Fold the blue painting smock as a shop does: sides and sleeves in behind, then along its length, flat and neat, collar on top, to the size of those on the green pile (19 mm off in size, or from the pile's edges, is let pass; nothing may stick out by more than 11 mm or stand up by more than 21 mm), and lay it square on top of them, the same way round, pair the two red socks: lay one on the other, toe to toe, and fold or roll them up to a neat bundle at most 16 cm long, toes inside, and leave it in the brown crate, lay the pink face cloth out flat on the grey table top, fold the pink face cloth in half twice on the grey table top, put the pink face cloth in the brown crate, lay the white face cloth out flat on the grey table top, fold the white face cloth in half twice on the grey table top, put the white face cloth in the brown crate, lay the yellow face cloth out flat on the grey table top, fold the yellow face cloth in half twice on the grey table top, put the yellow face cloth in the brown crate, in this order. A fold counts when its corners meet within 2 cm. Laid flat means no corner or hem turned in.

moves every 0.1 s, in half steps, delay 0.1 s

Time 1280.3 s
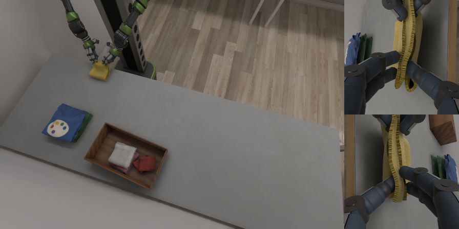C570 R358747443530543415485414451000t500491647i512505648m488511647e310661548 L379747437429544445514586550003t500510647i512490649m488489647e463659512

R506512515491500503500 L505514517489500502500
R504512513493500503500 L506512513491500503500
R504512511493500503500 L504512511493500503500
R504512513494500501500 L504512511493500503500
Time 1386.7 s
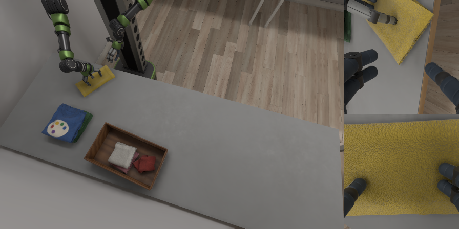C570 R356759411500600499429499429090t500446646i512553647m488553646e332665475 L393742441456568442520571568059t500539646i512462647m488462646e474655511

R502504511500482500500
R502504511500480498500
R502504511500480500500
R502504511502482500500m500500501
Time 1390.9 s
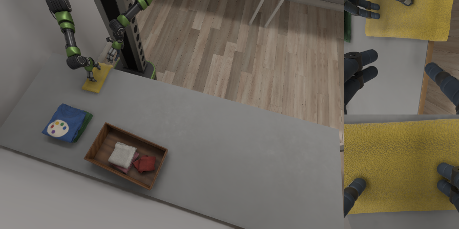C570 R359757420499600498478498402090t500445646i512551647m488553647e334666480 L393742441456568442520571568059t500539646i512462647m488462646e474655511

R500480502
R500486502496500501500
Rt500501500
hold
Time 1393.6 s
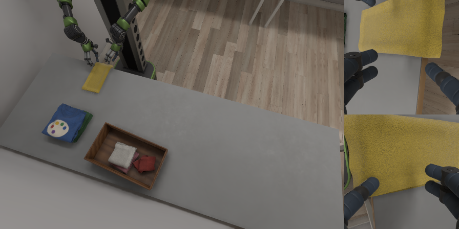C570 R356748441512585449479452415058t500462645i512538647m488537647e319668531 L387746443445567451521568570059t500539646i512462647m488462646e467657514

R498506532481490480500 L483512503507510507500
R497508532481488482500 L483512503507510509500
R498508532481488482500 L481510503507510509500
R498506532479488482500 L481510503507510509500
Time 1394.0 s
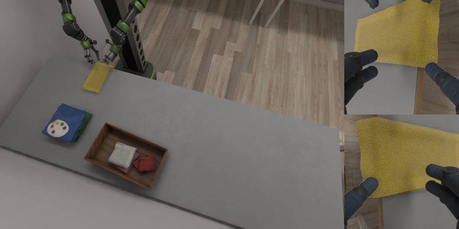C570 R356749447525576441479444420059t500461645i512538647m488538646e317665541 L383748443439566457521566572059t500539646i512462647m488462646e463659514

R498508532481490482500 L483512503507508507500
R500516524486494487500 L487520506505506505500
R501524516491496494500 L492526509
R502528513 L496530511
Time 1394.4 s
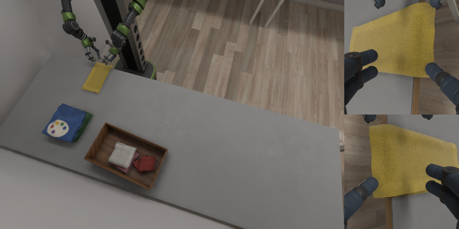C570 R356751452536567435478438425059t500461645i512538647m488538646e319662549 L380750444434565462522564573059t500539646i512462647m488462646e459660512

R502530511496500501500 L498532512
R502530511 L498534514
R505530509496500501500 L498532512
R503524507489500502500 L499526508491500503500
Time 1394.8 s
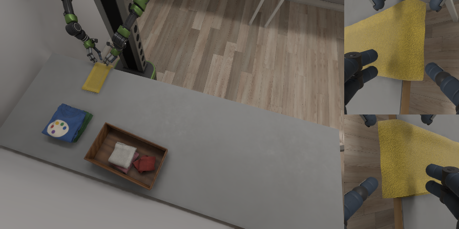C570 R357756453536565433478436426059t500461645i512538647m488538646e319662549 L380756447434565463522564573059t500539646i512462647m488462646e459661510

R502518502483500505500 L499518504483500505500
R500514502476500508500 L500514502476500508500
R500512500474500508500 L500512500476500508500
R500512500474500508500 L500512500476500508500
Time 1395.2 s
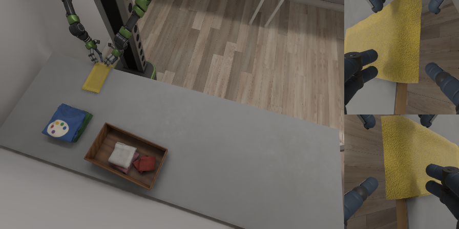C570 R357760454534559426481428434059t500461645i512538647m488538646e315662548 L379760447432559456520572566059t500539646i512462647m488462646e462661507

R498512498476500508500 L500512498477500506500
R498508500485500506500 L500508500483500505500
hold
R500500500
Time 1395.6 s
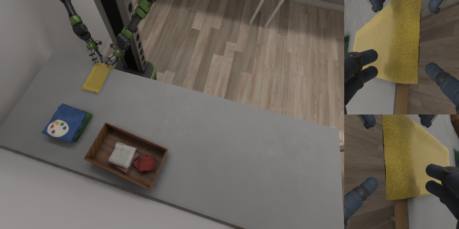C570 R357761453532550419484419443059t500461645i512538647m488538646e309661546 L379761447430550449517581556059t500539646i512462647m488462646e467661503

hold
L500500500
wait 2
R500500498 L500500498
hold
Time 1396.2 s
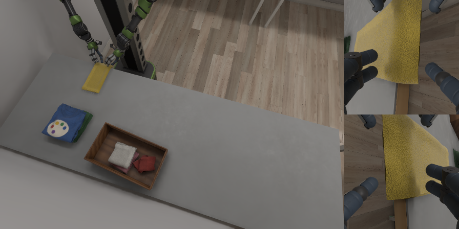C570 R357761454531550419484419443059t500461645i512538647m488538646e309661546 L379761447430550449517581556059t500539646i512462647m488462646e467661503

R500500498 L500500498
hold
hold
hold
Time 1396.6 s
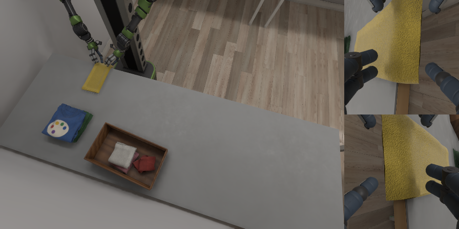C570 R357761453531550419484419443059t500461645i512538647m488538646e309662546 L379761446430550449517581556059t500539646i512462647m488462646e466661503

R500506500496500501500 L500506500496500501500
R500510500491500503500 L500510500492500501500
R500514500489500502500 L500514500489500502500
R500512500489500502500 L500514500489500502500
R498514502489500502500 L500514500489500504500
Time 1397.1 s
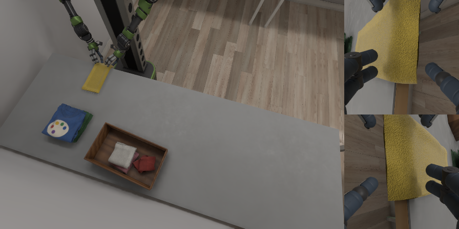C570 R357763453531547417484416447059t500461645i512538647m488538646e307662543 L379763446429547447516584552059t500539646i512462647m488462646e467662500

R498512502489500504500 L498512500489500504500
R498508498489500502500 L496508497491500505500
R499504494491500503500 L497504495491500503500
R497500491491500503500 L497500491491500503500
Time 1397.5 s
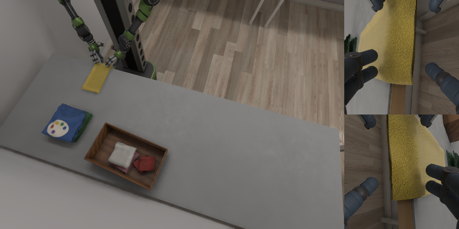C570 R357765453530542415486413452059t500461645i512538647m488538646e305663541 L379765446428542444514587548059t500539646i512462647m488462646e467662497

R497500491491500503500 L497500491492500501500
R498500489491500503500 L498500489493500503500
R496500489493500503500 L498500489493500503500
R496500489493500503500 L498500489491500503500
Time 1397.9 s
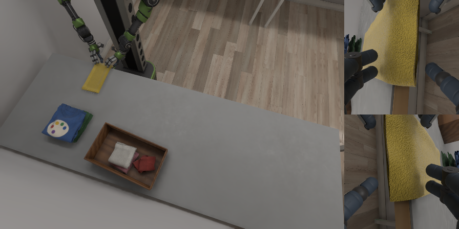C570 R356765451530537412487410458059t500461645i512538647m488538646e306663540 L378765444427538442513589543059t500539646i512462647m488462646e466663496

R495500491493500503500 L497500491491500503500
L497500493
hold
hold
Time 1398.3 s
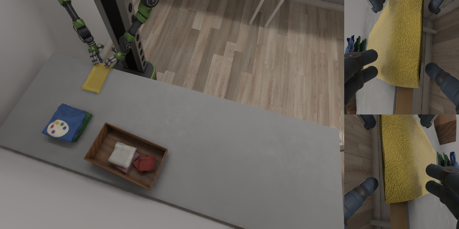C570 R356765450529535411489409461059t500461645i512538647m488538646e307664539 L378765443427534441511591539059t500539646i512462647m488462646e465664495

R500500500
hold
Rt500504500i500496500m500496500 Lt500496500i500504500m500504500
R500498500t500505500i500495500m500495500 L502498500t500495500i500505500m500505500
Rt500505500 Lt500495500i500505500
R500496502t500505500i500495500m500495500 L502496502t500495500i500505500m500505500
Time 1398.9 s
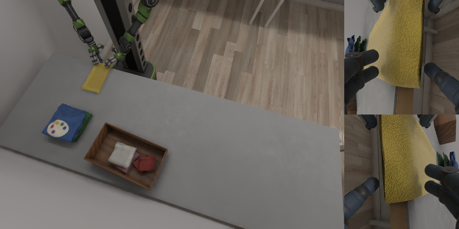C570 R356765450529535411489409461053t500465645i512535647m488535647e307664539 L378765443427534441511591539053t500536646i512465647m488465646e465663496

R500496502t500505500i500495500m500495500 L500496502t500495500i500505500m500505500
R500496502t500505500i500495500m500495500 L500496502t500495500i500505500m500505500
R500496500t500505500i500495500m500495500 L500496500t500494500i500505500m500505500
R500496502t500505500i500495500m500495500 L500496500t500494500i500505500m500505500
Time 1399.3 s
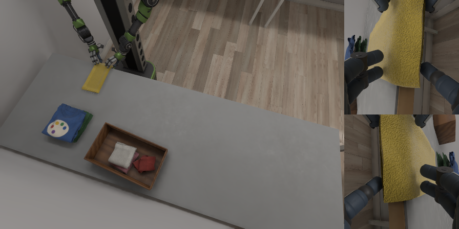C570 R356764450529535411489409461042t500470646i512530647m488530647e306663540 L378764443427534441511591539042t500530646i512471647m488471646e466663496

R502496502t500505500i500495500m500495500 L500496500t500494500i500505500m500505500
R502496502t500505500i500495500m500495500 L500496502t500494500i500505500m500505500
R502496500498500500500t500505500i500495500m500495500 L502496502t500494500i500505500m500505500
R500496502t500505500i500495500m500495500 L502496502t500494500i500505500m500505500
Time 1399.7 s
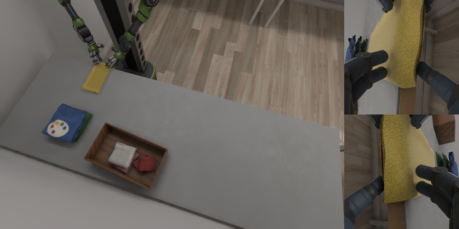C570 R356764450529535411489409460032t500475645i512525647m488525647e305663540 L378764443427534441511591539031t500524646i512476647m488475646e466663496

R500496502t500505500i500495500m500495500 L502496502t500494500i500505500m500505500
R500496502t500505500i500495500m500495500 L500496502t500494500i500505500m500505500
R500496500t500505500i500495500m500495500 L500496502t500494500i500505500m500505500
R500496500t500505500i500495500m500495500 L500496502t500494500i500505500m500505500
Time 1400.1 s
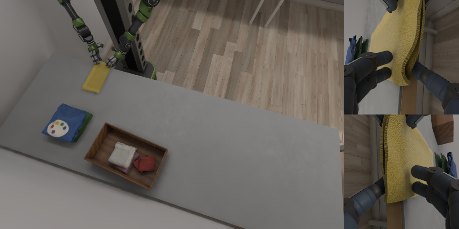C570 R356763450529534411489409461021t500481645i512519647m488519647e305663540 L378763443427534441511591539019t500517646i512481647m488481646e467663495

R500496502t500505500i500495500m500495500 L502496502t500494500i500506500m500505500
R502496502t500505500i500495500m500495500 L502496502t500494500i500506500m500505500
R502496502t500505500i500495500m500495500 L502496500t500494500i500506500m500505500
R502496502t500505500i500495500m500494500 L500496500t500494500i500506500m500506500
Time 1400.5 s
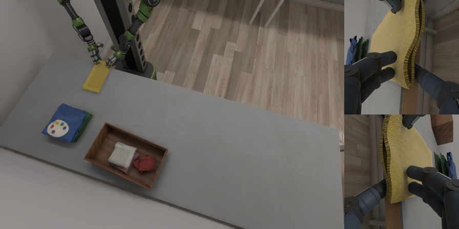C570 R356762451529534411489409461010t500487646i512514647m488515647e304663540 L378762444427534441511591539007t500511646i512487647m488485647e468662495

R500496502t500505500i500495500m500494500 L500496500t500493499i500507499m500507499
R500496502t500506500i500494500m500493499 L502496502t500494499i500508499m500508499
R500496502t500506500i500494500m500492499 L502496502t500497498i500508498m500504498
R500496502t500502499i500493499m500491498 L502496502t500494497i500505498m500506498
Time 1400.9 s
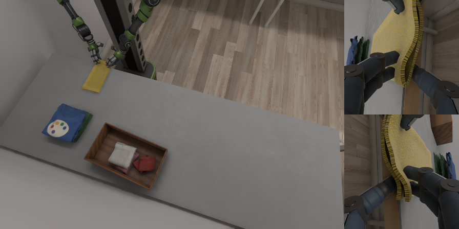C570 R356761451529534411489408461004t500490647i512510648m488512648e303662540 L379762444427534441511591539004t500509648i512490648m488487648e469662495

R500496502i500492498m500495498 L500496502t500489495i500508496m500509496
Rt500506498i500495498m500494498 L500496502t500484493i500511495m500512495
R500496502t500511496i500494497m500491496 L500496502t500483493i500512495m500513495
Rt500515494i500491496m500488495 L500496500
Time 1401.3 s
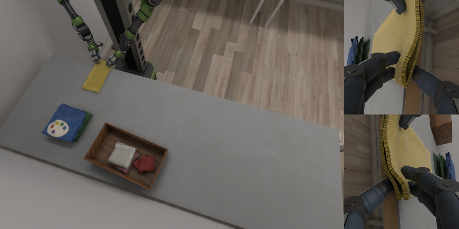C570 R356761451529534411489409461003t500489647i512507648m488511649e303662541 L379761444427534441511591539002t500508647i512490648m488487648e469662495

R502496502t500516493i500488495m500486494 L500496500
hold
hold
hold
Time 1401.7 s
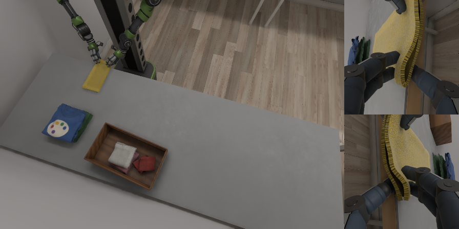C570 R356760451529534411489409461001t500491647i512508648m488511648e302662541 L379760444427534441511591539002t500508647i512490648m488487648e470662495

hold
R498496498502500500500 L500496500502500498500
R498492498504500499500 L500492500505500497500
R498490498507502497500 L500490498507500497500
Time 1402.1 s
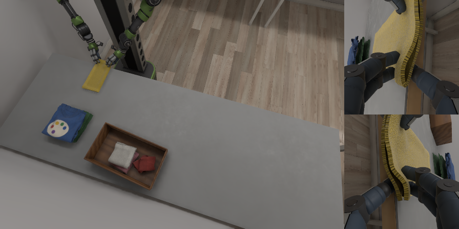C570 R356760451529535411489409460001t500491647i512508648m488510648e303662542 L379760444427536441512591540002t500508647i512490648m488487648e470661496

R500488498507500497500 L500488498506500499500
R500488498509500497500 L500488498506500499500
R500488498 L498488498506500499500
R500490498506500499500 L498488498507500497500
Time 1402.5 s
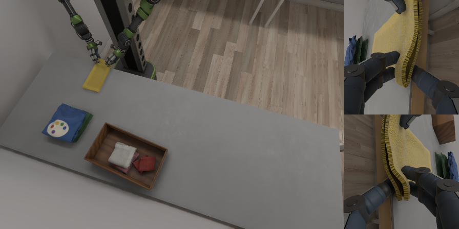C570 R356758451529538412487411457001t500491647i512508648m488510648e304661544 L379758444428538443513589543002t500508647i512490648m488487648e470661499

R500488498506500499500 L498488498507500497500
R498486498509500497500 L498486498507500497500
R499482496509500497500 L499482496506500499500
R499480496509500497500 L499480496509500497500
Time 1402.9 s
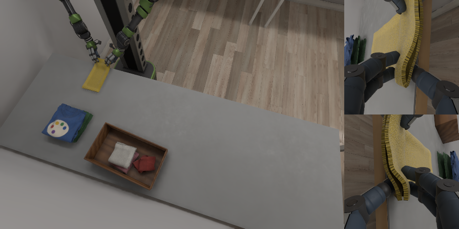C570 R355756451530542414486413453001t500491647i512508648m488510648e306660547 L378756444428542444514587547002t500508647i512490648m488487648e469660502

R501478496507500497500 L499480496509500497500
R499480496507500497500 L498480498509500497500
R499480496507500497500 L498480498508500499500
R499480496509500497500i500489495 L499480496508500499500
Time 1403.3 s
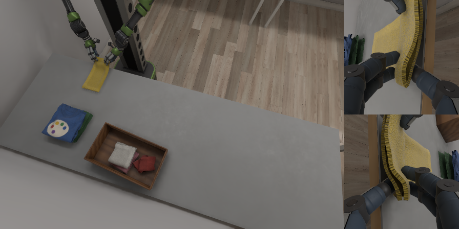C570 R355752450531546417485416448001t500491647i512508648m488510648e309659550 L378752443429546447516584552002t500508647i512490648m488487648e468659506

R499478496509500497500 L499478496509500497500
R499472496509500497500 L499472494507500497500
R499464494507500497500 L497464493507500497500
R497460491507500497500 L497460491507500497500
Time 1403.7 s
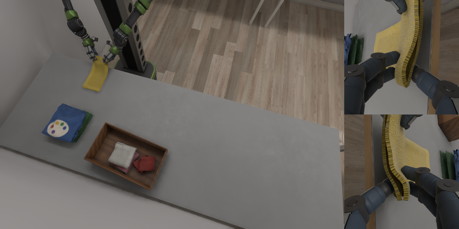C570 R355748449531549419484419444001t500491647i512507648m488510648e311659552 L378748442430549449517582555002t500508647i512490648m488488648e467659509

R497458491506500499500 L497458491507500497500
R497458491506500499500 L497458491506500499500
R497458491506500499500 L497458491506500499500
R497458491507500497500 L497458491506500499500
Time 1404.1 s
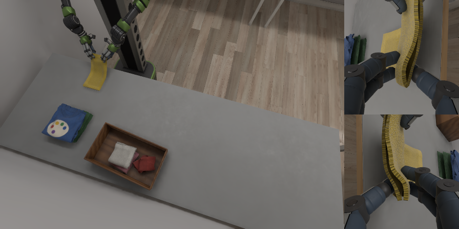C570 R355741448532552421483421441001t500491647i512507648m488510648e314658555 L378741441430552451518579559002t500508647i512490648m488488648e467658512

R497458491507500497500 L497458491507500497500
R497458491 L497458491504500499500
R497456491 L499458494
R499456494 L499456494
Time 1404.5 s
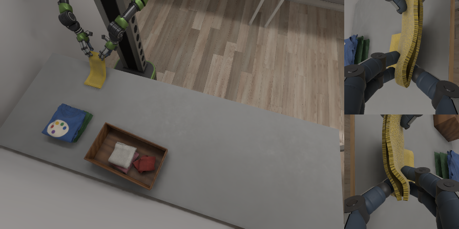C570 R354733446532555423482423438001t500491647i512507648m488510648e316657557 L377733439431555453518577561002t500508647i512490648m488488648e466657514

R499456494 L499456496
R499456496 L497456495
R499456494 L497456493
R499456496 L497456493
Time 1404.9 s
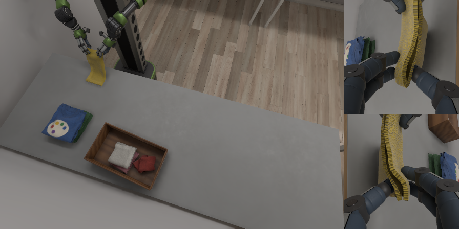C570 R354725446532555423482424438001t500491647i512507648m488510648e317656558 L377725439431555453518577561002t500508647i512490648m488488648e466656516

R497456493 L499456494
R497456493 L499456494
R499456494 L499456494
R501458496498500500500 L498458498498500500500
